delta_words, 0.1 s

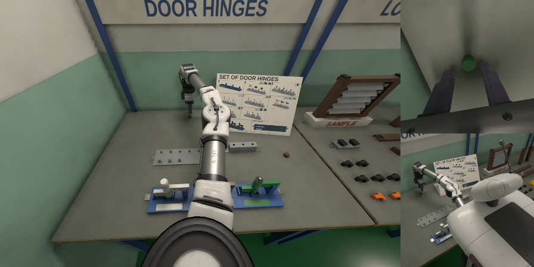R -60 459 687, 0 100 1, 4 1 -100, 37. Base. Camera 520, 0 69 72, 100 0 0

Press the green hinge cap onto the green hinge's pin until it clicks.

R up 1
